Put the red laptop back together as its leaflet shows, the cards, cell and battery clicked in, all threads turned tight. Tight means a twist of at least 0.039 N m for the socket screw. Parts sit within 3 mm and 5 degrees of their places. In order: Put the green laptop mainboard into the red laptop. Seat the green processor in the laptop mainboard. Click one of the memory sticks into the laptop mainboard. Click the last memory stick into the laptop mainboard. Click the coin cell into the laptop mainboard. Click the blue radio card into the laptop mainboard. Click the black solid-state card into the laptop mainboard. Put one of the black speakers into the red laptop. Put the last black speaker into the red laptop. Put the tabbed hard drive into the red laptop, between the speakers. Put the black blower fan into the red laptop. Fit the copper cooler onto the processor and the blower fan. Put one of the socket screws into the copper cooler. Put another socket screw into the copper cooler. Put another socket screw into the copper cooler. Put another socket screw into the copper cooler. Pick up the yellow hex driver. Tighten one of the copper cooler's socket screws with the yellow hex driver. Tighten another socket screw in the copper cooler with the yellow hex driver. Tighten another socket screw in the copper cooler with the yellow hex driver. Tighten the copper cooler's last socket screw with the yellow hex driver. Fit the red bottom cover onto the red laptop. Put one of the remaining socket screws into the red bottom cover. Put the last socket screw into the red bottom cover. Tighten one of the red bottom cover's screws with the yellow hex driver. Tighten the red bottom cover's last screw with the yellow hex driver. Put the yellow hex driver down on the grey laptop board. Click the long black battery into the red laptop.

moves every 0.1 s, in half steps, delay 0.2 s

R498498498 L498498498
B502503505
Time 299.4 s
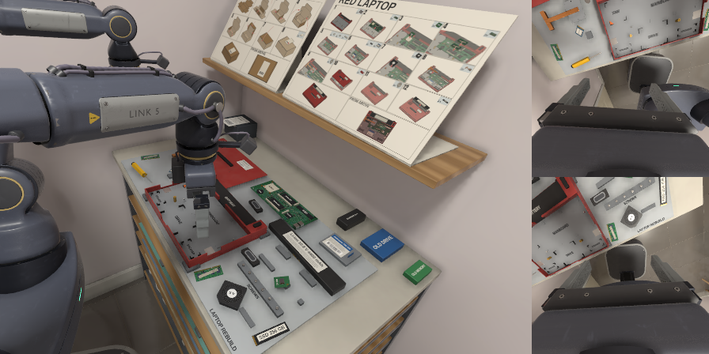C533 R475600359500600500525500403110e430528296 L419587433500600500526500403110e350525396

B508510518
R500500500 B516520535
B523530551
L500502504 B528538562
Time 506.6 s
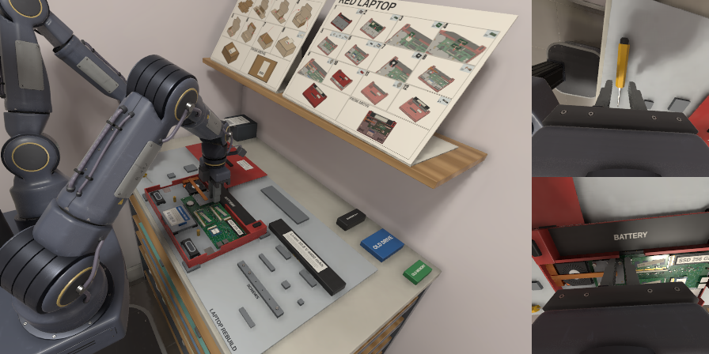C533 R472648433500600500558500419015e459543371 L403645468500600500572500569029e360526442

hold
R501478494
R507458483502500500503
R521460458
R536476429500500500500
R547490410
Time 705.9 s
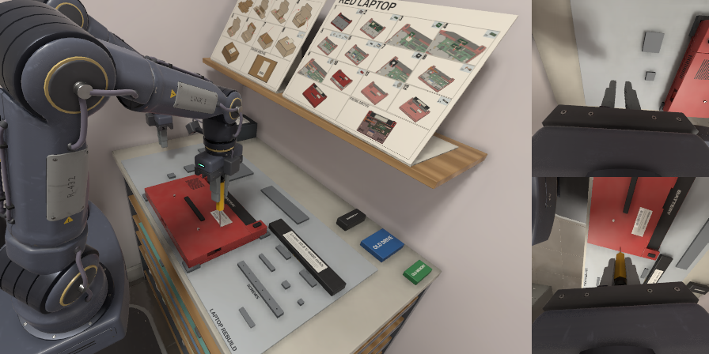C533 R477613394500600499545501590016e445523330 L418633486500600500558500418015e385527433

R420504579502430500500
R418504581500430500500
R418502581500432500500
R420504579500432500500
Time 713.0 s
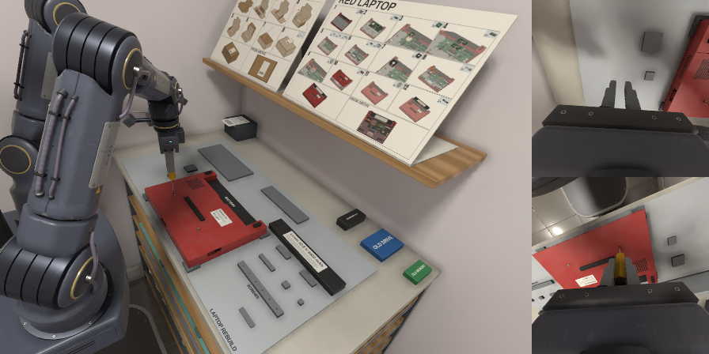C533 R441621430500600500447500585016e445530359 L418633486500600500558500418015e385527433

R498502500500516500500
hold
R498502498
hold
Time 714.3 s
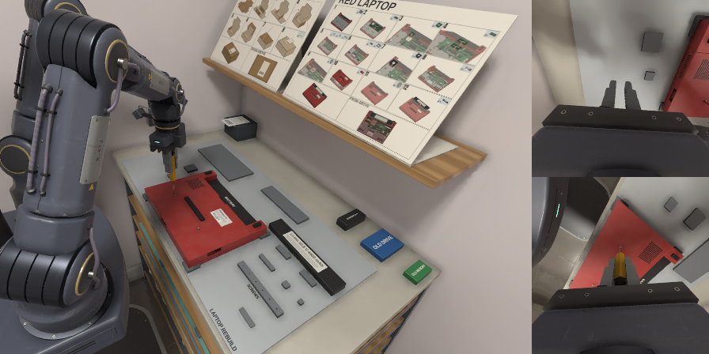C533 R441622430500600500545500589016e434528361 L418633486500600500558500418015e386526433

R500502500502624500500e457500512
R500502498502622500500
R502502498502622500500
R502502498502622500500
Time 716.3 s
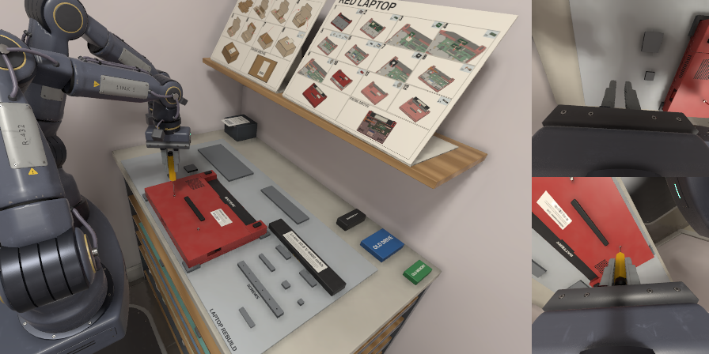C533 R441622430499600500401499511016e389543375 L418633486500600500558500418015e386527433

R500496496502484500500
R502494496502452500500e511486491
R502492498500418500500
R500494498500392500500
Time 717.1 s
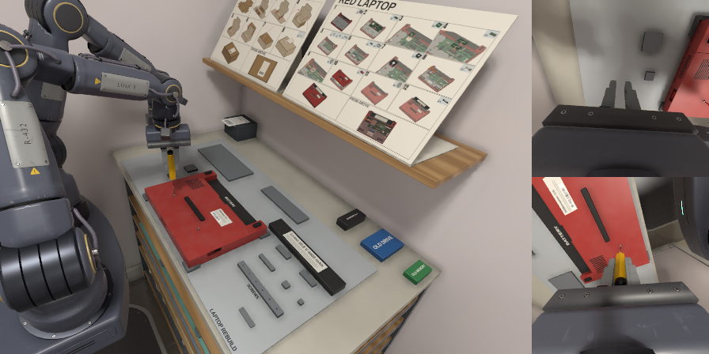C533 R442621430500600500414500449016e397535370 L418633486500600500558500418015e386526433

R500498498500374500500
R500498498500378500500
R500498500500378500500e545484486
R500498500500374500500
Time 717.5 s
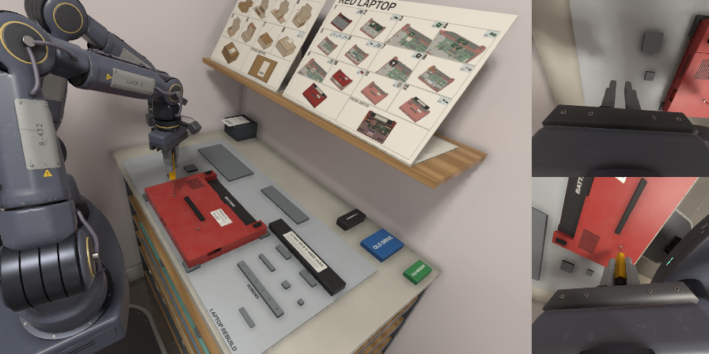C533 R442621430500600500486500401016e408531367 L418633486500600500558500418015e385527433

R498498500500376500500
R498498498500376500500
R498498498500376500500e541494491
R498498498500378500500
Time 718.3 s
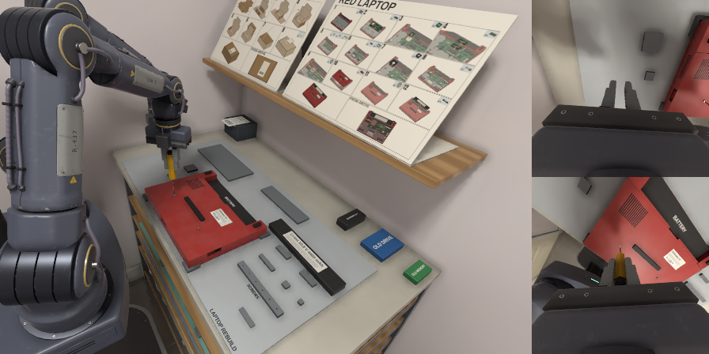C533 R441621431500600500600500508016e427527362 L418633486500600500558500418015e385527433

R498498496502378500500
R498498496502376500500
R500500496500374500500
R500500496500374498500
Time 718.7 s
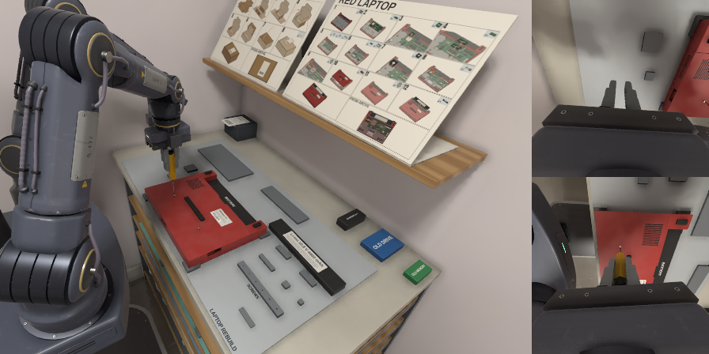C533 R441621431500600500557500582016e435528360 L418633486500600500558500418015e385527433

R500500496500376498500e532506495
R499498494500374500500
R499498494500374500500
R502498496500376500500
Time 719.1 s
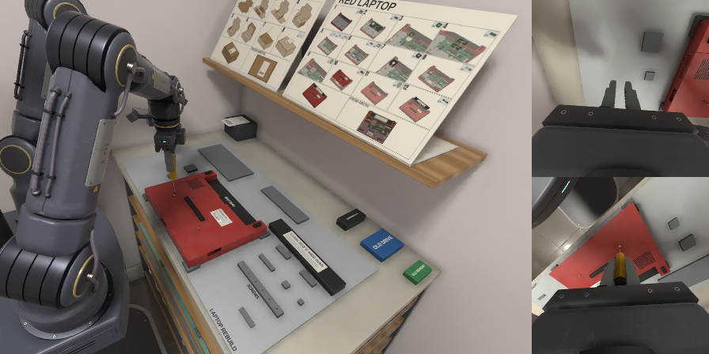C533 R441621430500600500471500596016e442529359 L418633486500600500558500418015e385527433

R500500498500376500500e532510499
R500502498500386500500
R500506496500428500500
R500508496500470500500
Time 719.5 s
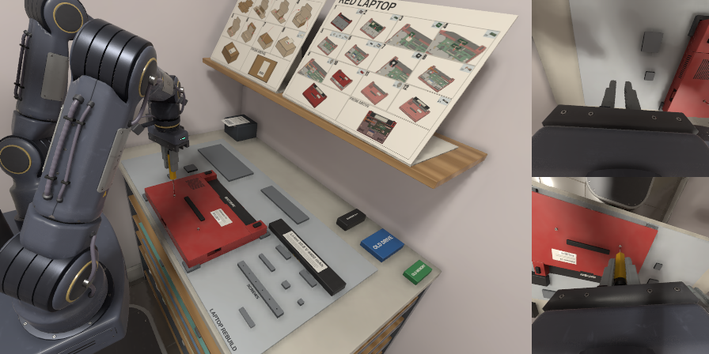C533 R441621430500600500407500537016e449531358 L418633486500600500558500418015e385526433

hold
hold
R498502498500548500500
R498502498500596500500
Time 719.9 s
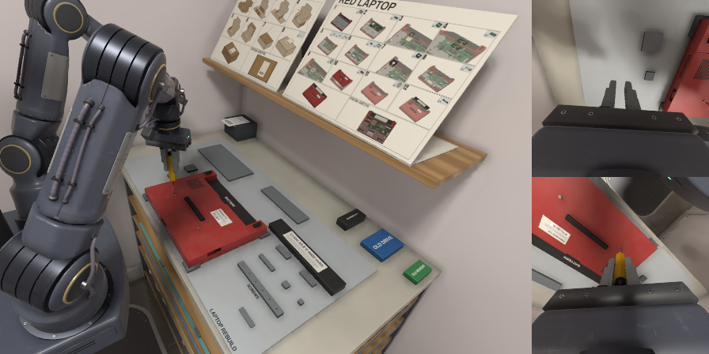C533 R441622430500600500401500515016e451532358 L418633486500600500558500418015e385526433

R496502498502622500500
R496502500502624500500e460490505
R498502500500624502500
R498502500500624502500
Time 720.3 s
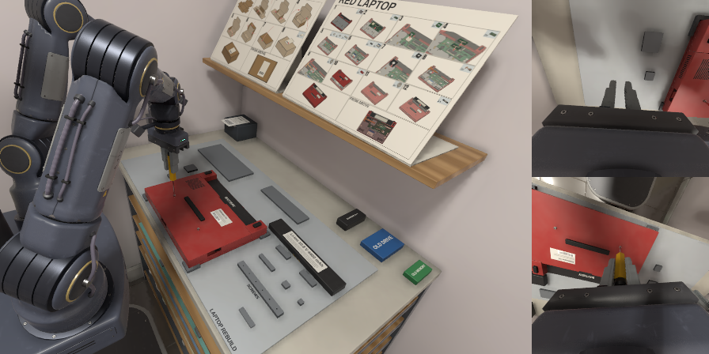C533 R441622430500600500429500571016e445530359 L418633486500600500558500418015e385526433

R498502500500622500500
R498502500500626500500e457492510
R498502500500622500500
R498502500502622500500
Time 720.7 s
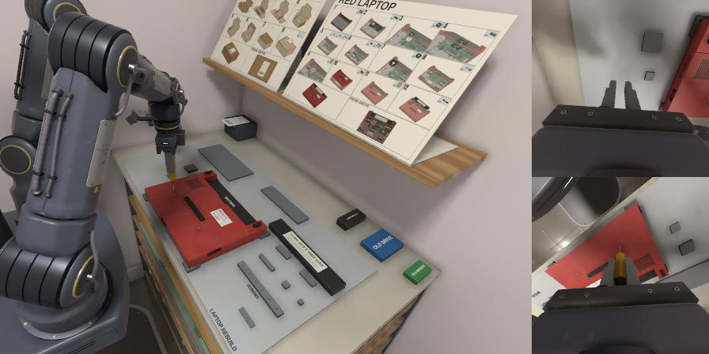C533 R441622430500600500509500600016e437528360 L418633486500600500558500418015e385526433

R500502500502622500500
R500502500502624502500
R500502500502624502500e457502512
R500502498500622500500
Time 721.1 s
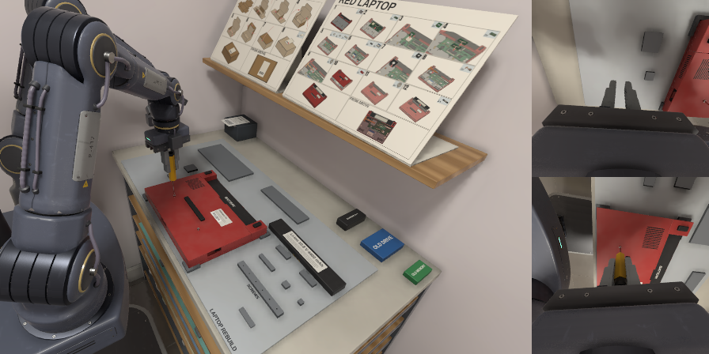C533 R441622430500600500581500558016e430527362 L418633486500600500558500419015e386526433

R500502498500624500500
R500502498502622500500
R500502498502624500500e453506514
R500502496502622500500
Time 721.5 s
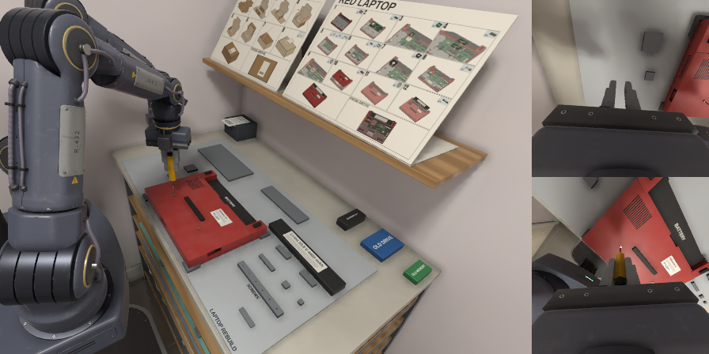C533 R441622431500600500597500476016e421528364 L418633486500600500558500418015e385527433

R500502496500622500500
R500502496500624500500e451514516
R500502496500622500500
R500502496502624500500
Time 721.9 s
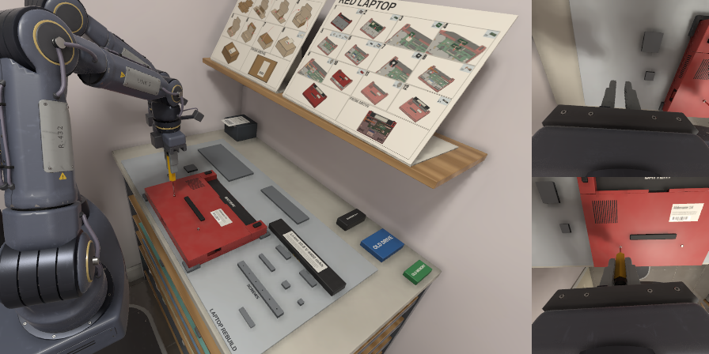C533 R442622430500600500546500411016e411530366 L418633486500600500558500419015e386527433

R498502496502622500500e447520518
R498502496500624500500
R498502496500620500500
R498502496500622500500
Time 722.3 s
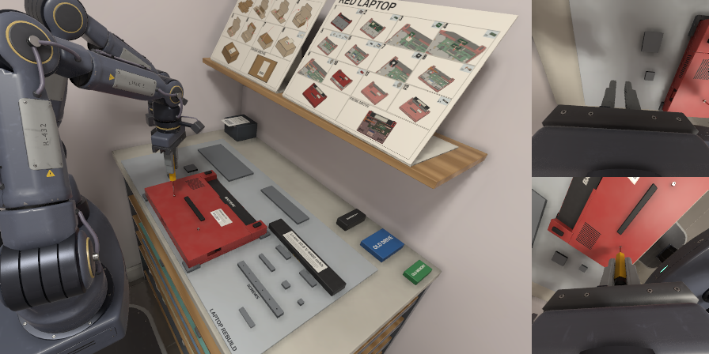C533 R442622430500600500461500408016e401534370 L418633486500600500558500418015e386526433

R498502496502624500500e450534522
R496502496500622500500
R496502496500620500500
R496502498500614500500
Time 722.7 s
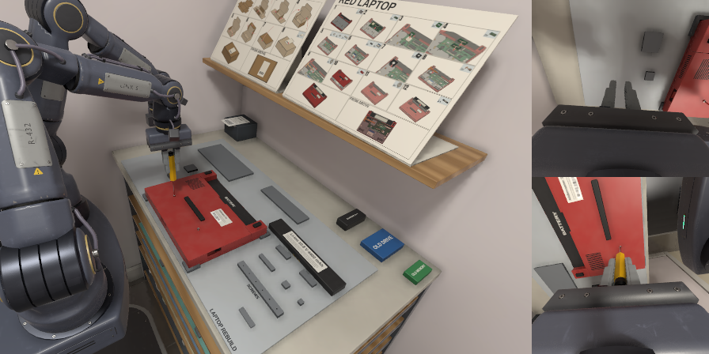C533 R442622430500600500405500470016e392540374 L418633486500600500558500418015e386527433

R498500498500574500500
R498500498500528500500
R498496498500484500500
R500492498500454500500e509488493
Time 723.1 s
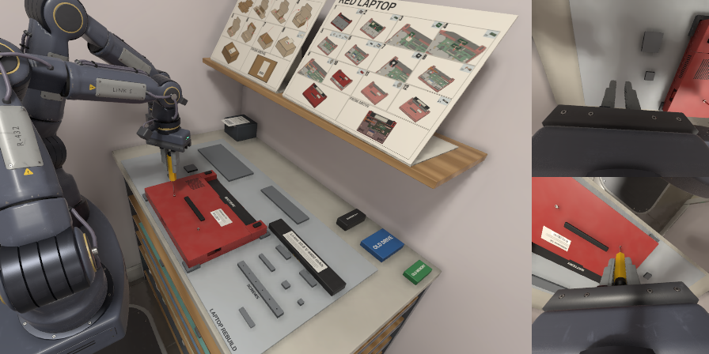C533 R441622430500600500405500532016e387544376 L418633486500600500558500418015e386527433

R500492498500418500500e523478486
R502494498500392500500e536468479
R502496498500378500500
R502496498500374500500
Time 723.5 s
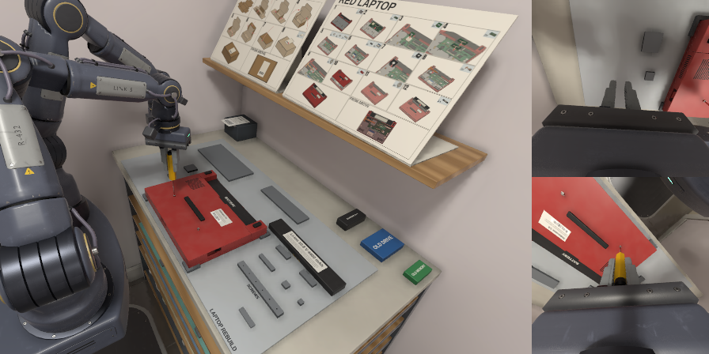C533 R441621430500600500400500490016e391540373 L418633486500600500558500418015e385527433

R500498500500374500500e546470480
R500498500500376500500
R500498500500376500500
R500498498500374500500e549480482
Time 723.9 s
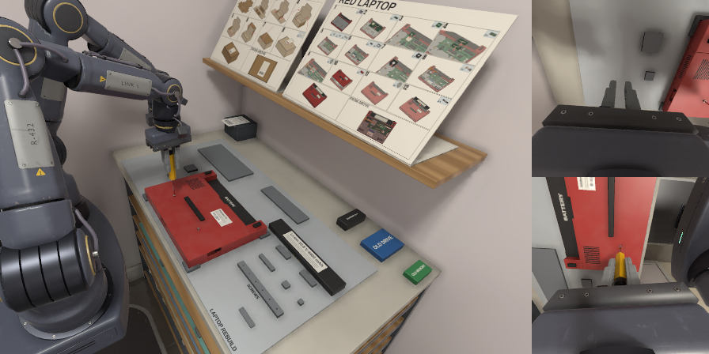C533 R442621430500600500445500417016e401533369 L418633486500600500558500418015e385526433

R500498498500376500500
R500498498500376500500
R500498500500376500500
R498498500500376500500e543490490
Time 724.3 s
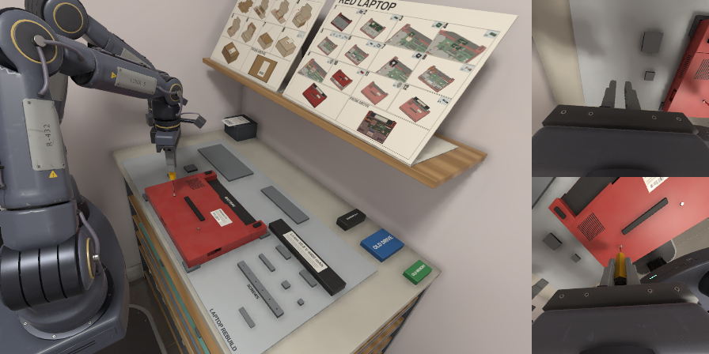C533 R442621430500600500531500405016e412529365 L418633486500600500558500418015e385527433

R496498498500376500500
R498498498500378500500
R498500498500378500500
R498498498500376500500e540500493
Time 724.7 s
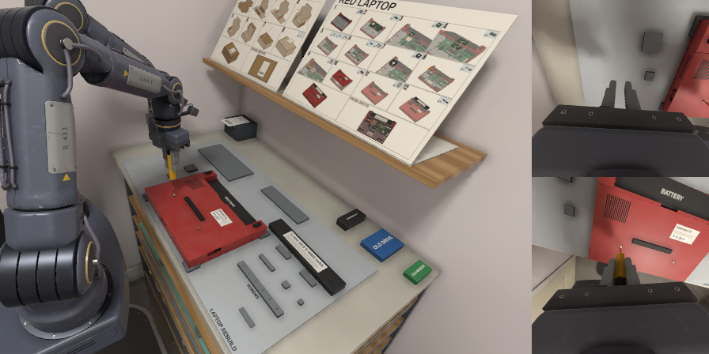C533 R441621431500600500593500465016e421527363 L418633486500600500558500419015e386526433

R498498496500374500500
R498498496500374500500
R498498496500376500500
R498500496500376498500
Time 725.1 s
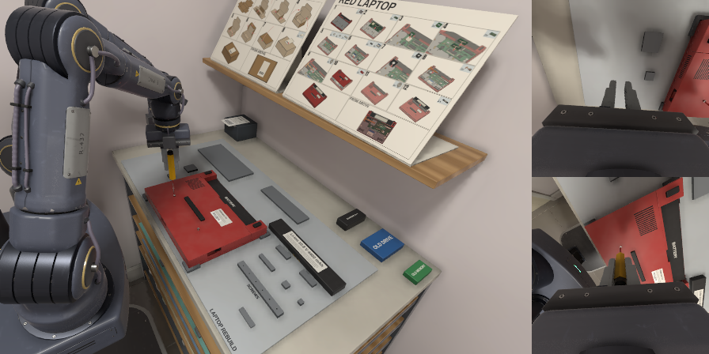C533 R441621431500600500586500551016e430527361 L418633486500600500558500418015e385526433

R498498496500376498500e534504493
R498498496500378500500
R500498496500376500500
R501500494500376500500e536506495
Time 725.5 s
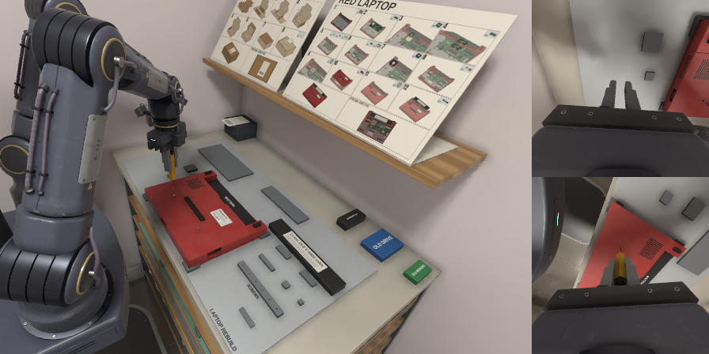C533 R441621430501600500515500599016e438528359 L418633486500600500558500418015e385527433

R499500494500376500500
R500498496500374500500
R502500498500374500500
R502502498500384500500e530512499
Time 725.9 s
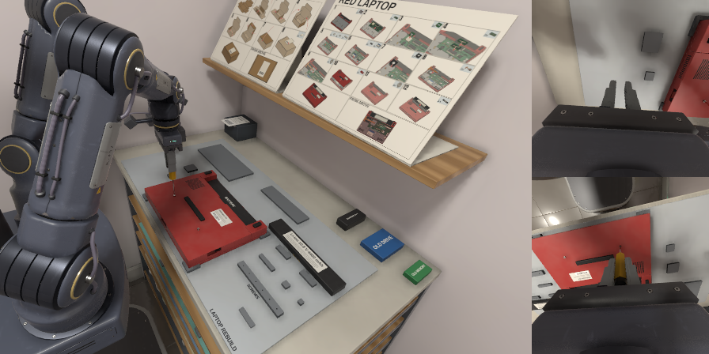C533 R441621430500600500433500574016e446530358 L418633486500600500558500418015e385526433

R500506496500424500500
R498506496
R500506498500494500500
hold
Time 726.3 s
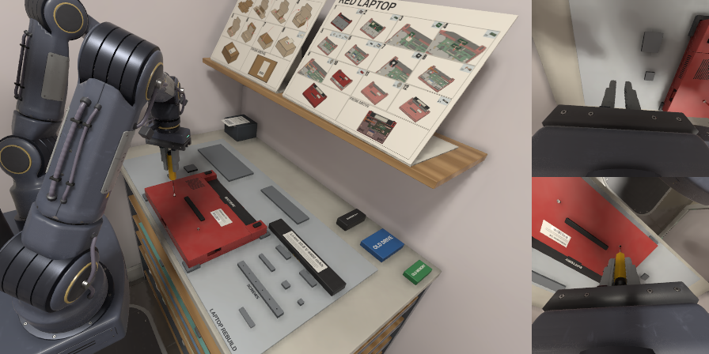C533 R441622430500600500401500516016e450531358 L418633486500600500558500418015e385527433

hold
hold
R498502498502550500500
R498502498502598500500
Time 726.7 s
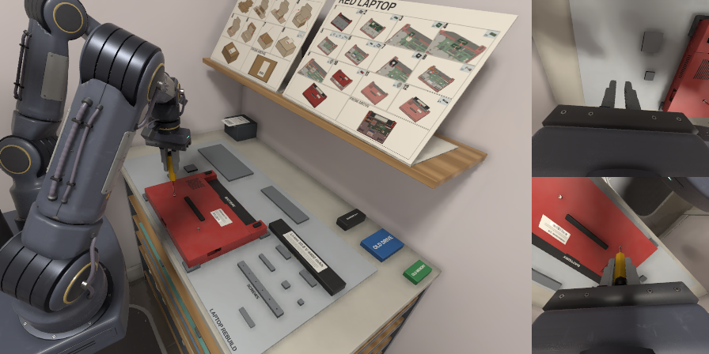C533 R441622430500600500401500515016e450532359 L418633486500600500558500418015e385527433

R498502500500622500500
R498502500500620502500
R498502500500622500500e460490507
R498502500502622500500
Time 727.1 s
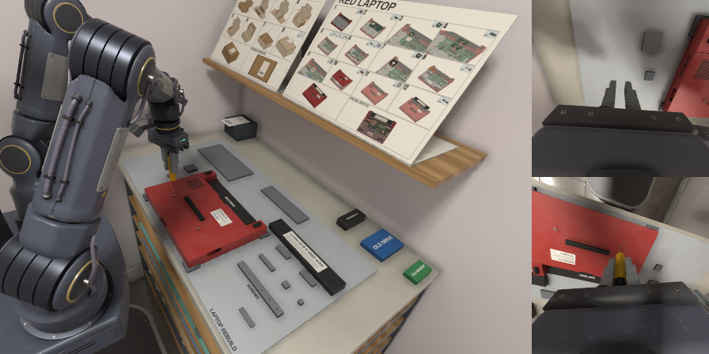C533 R441622430500600500430500571016e445530359 L418633486500600500558500418015e385527433

R498502500500622500500
R498502500500624500500
R498502500500622500500e459496509
R498502500502624500500
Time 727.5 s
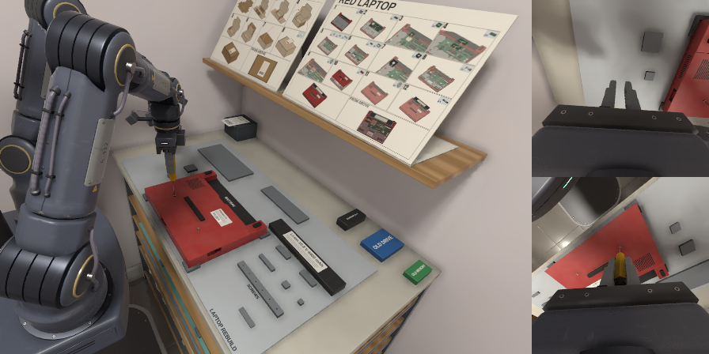C533 R441622430500600500508500600016e437528360 L418633486500600500558500418015e386526433

R500502500502624500500
R500502500502622500500
R500502500500622502500e457500512
R500502498500622502500
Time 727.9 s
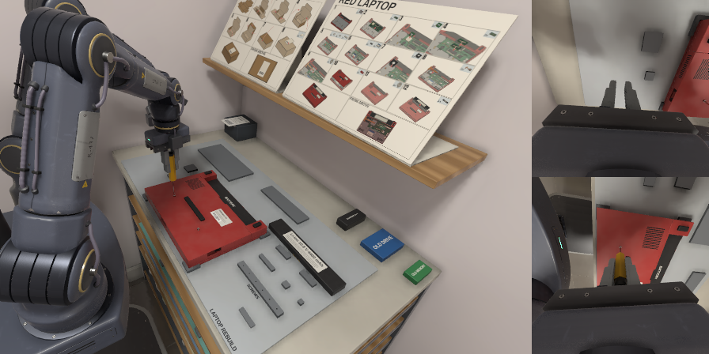C533 R441622430500600500581500558016e429528362 L418633486500600500558500418015e385527433

R500502498502624500500
R500502498502624500500
R500502498500624500500
R500502498500622500500e451510516
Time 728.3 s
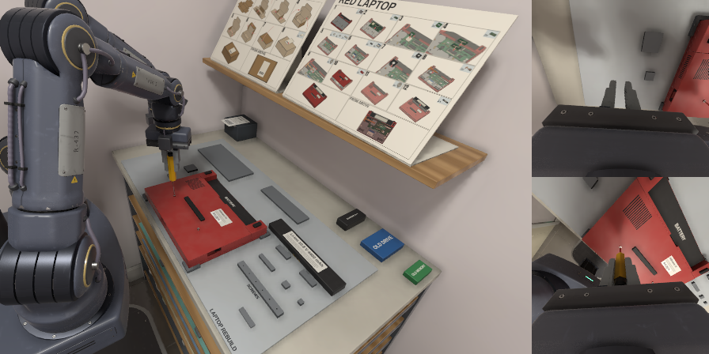C533 R441622431500600500597500477016e420528364 L418633486500600500558500418015e386526433

R500502496502622500500
R500502496502624500500
R500502496502624500500e449516518
R500502496500622500500
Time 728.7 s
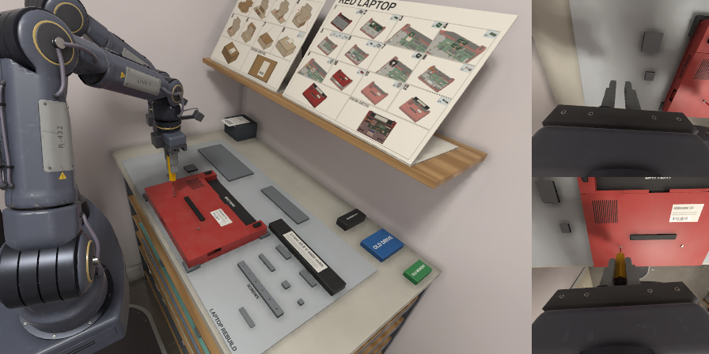C533 R442622430500600500546500411016e411530366 L418633486500600500558500418015e386526433

R498502496500622500500
R498502496500622500500
R498502496500624500500e446530521
R498502496500622500500
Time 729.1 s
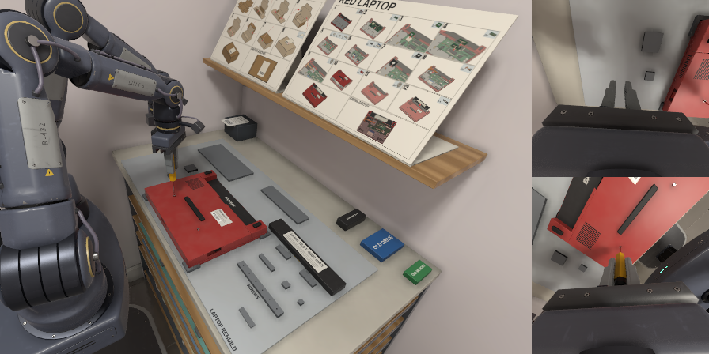C533 R442622430500600500462500408016e401534370 L418633486500600500558500419015e386526433

R498502496500624500500
R496502496500624500500
R496502496500624500500e452540524
R496502496500614498500
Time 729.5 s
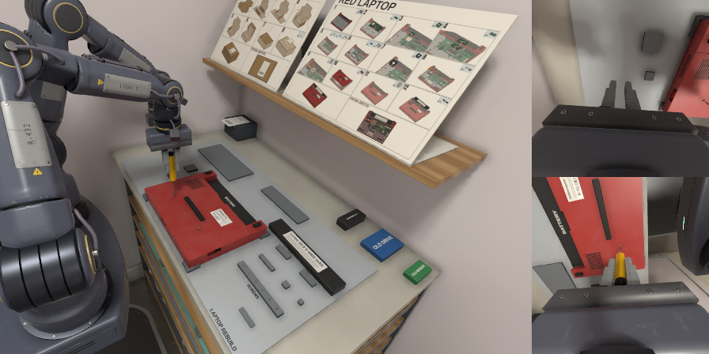C533 R442622430499600500405499469016e392540374 L418633486500600500558500418015e385527433

R498500498500574498500
R498500498500528500500
R500496498500484500500
R500492498500452500500
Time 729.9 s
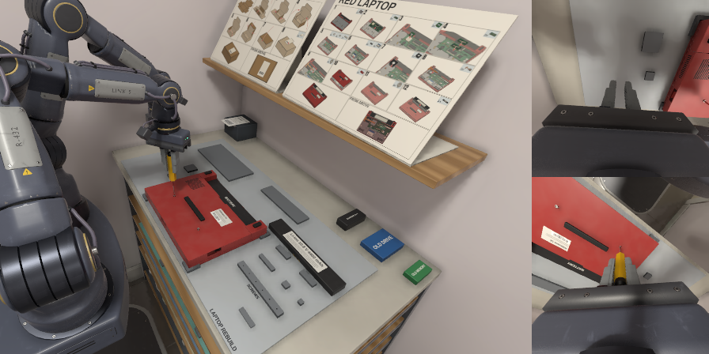C533 R441622430500600500405500532016e386545377 L418633486500600500558500418015e385527433

R500492498500418500500
R502494498500394500500
R502496498500380500500e541468481
R502496498500378500500
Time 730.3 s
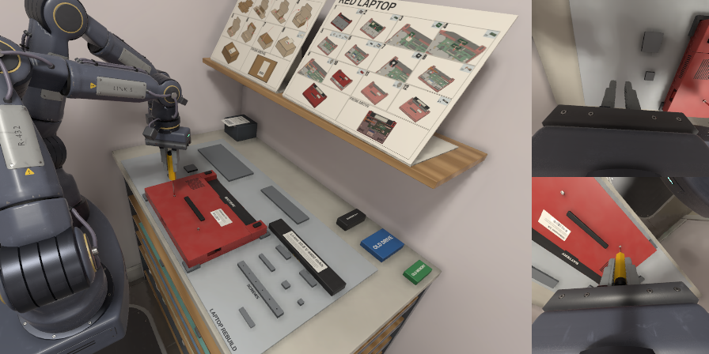C533 R441621430500600500401500490016e392540373 L418633486500600500558500418015e385527433

R500498498500376500500
R500498500500374500500
R500498500500376500500e547478484
R500498500500376500500
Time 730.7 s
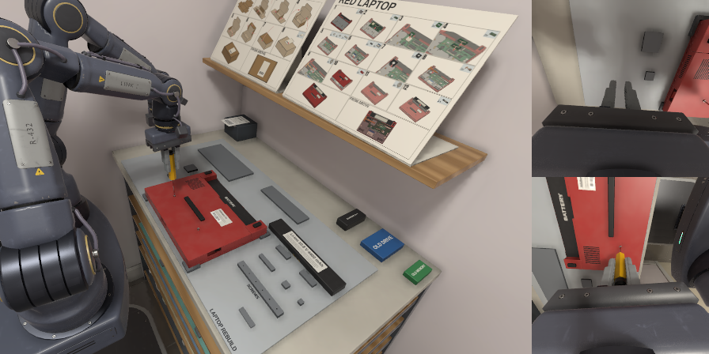C533 R442621430500600500445500416016e401533369 L418633486500600500558500418015e385527433

R500498498500376500500
R500498498500378500500
R498498500500376500500e545488488
R498498500500376500500
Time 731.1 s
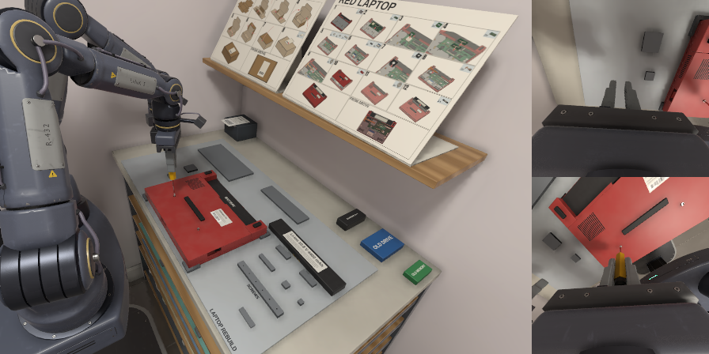C533 R442621430500600500531500405016e412529365 L418633486500600500558500418015e385526433

R498498498500376500500
R498498498500376500500
R498500498500376500500e540498493
R498498498500376500500
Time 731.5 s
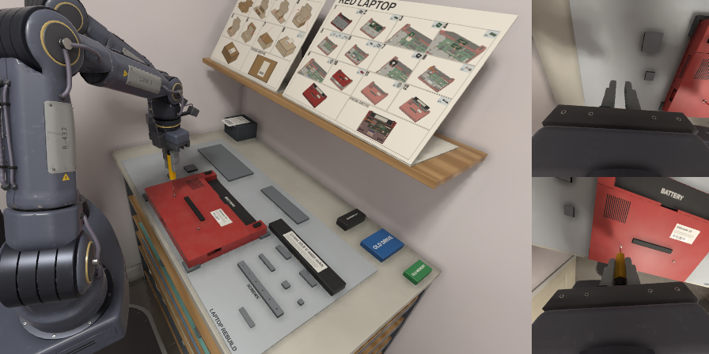C533 R442621431500600500589500454016e419528363 L418633486500600500558500419015e385526433

R496498496500374500500
R498498496500376498500
R498500496500378498500
R498500496500378500500e536502495
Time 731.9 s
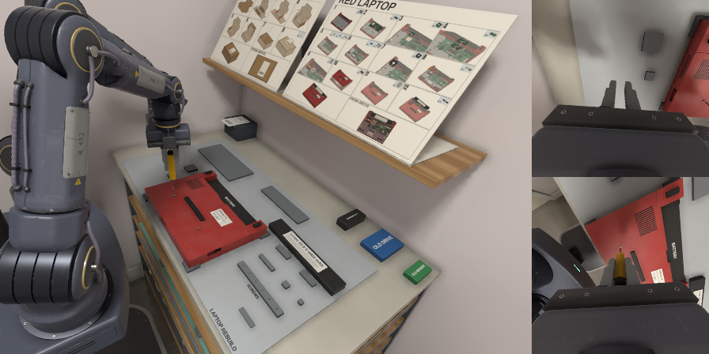C533 R441621431500600500591500541016e428527361 L418633486500600500558500418015e385527433

R498498496500376500500
R499498494500374500500
R499498494500378500500
R500498496500376500500
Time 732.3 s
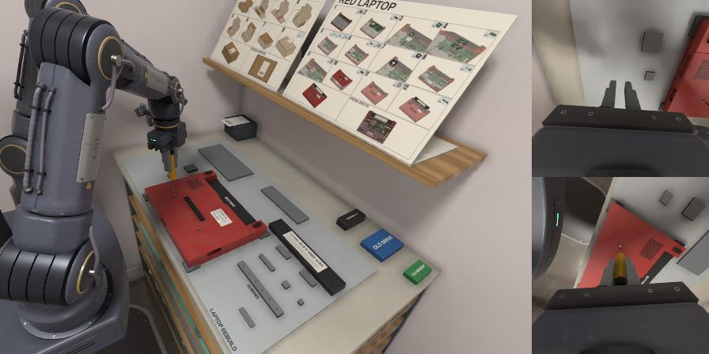C533 R441621430500600500515500599016e438528360 L418633486500600500558500419015e386526433

R500498496500374500500e532508497
R502500496500376500500
R500500496500376500500
R500502498500382500500
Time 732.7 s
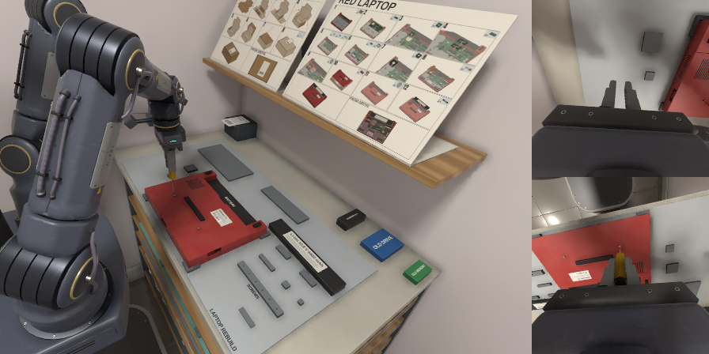C533 R441621430500600500433500574016e445529359 L418633486500600500558500418015e385526433

R500506498500424500500
R500508498500470500500
hold
R498502498
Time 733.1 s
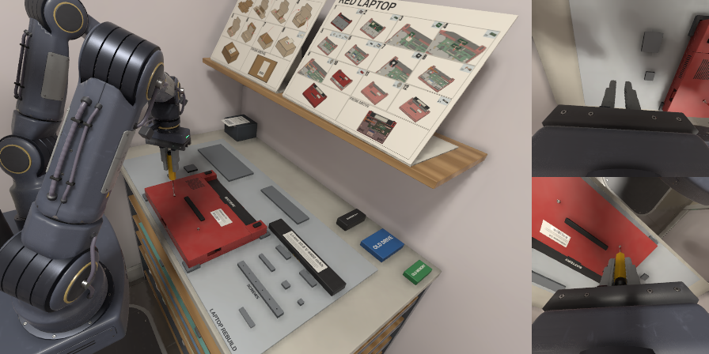C533 R441622430500600500401500516016e450531359 L418633486500600500558500418015e385526433

hold
hold
R498502498502548502500
R498502498502596502500e468490503
R496502498502622500500
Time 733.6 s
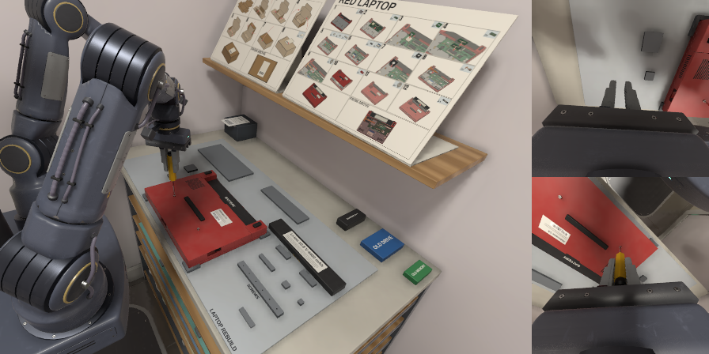C533 R441622430500600500402500517016e450531359 L418633486500600500558500418015e386526433

R496502500500622500500
R498502500500622500500
R498502500500622502500
R498502500502622500500
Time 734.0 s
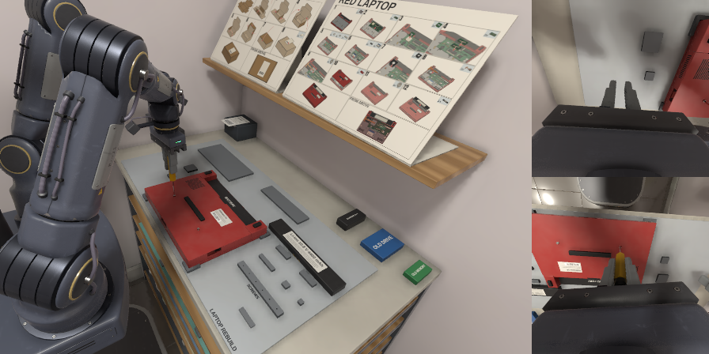C533 R441622430500600500447500585016e442529359 L418633486500600500558500418015e386526433

R498502500502624500500e457494510
R498502500500624502500
R500502500500622502500
R500502500500622500500
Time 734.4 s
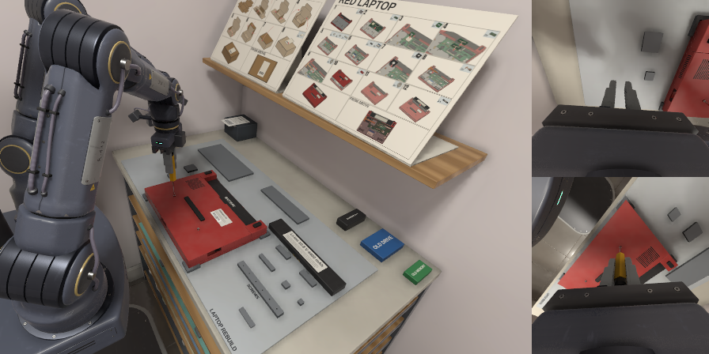C533 R441622430500600500530500595016e434528361 L418633486500600500558500418015e386526433

R500502500502622500500e457500512
R500502500502622500500
R500502498502622500500
R500502498502622500500
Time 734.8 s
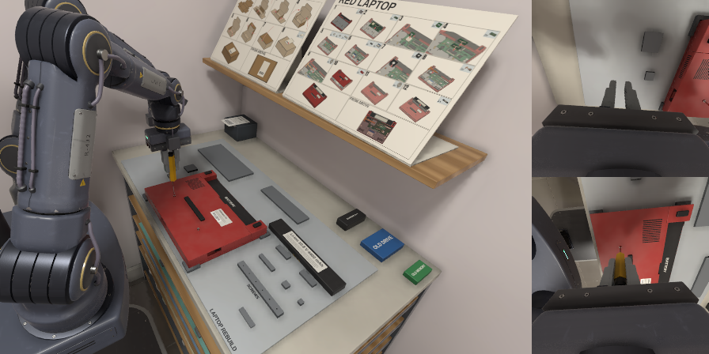C533 R441622431500600500592500540016e426528362 L418633486500600500558500418015e386526433

R502502498502622502500e453506514
R502502498502624502500
R500502498500622500500
R500502498500624500500
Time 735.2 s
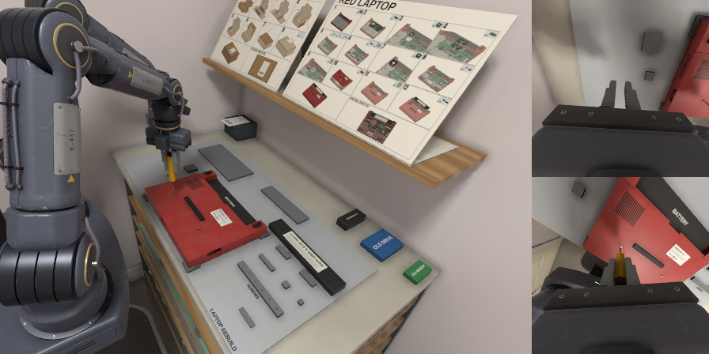C533 R442622430500600500590500456016e417528365 L418633486500600500558500418015e386526433

R500502496500620500500
R500502496502624500500e449518516
R500502496502622500500
R498502496500622500500
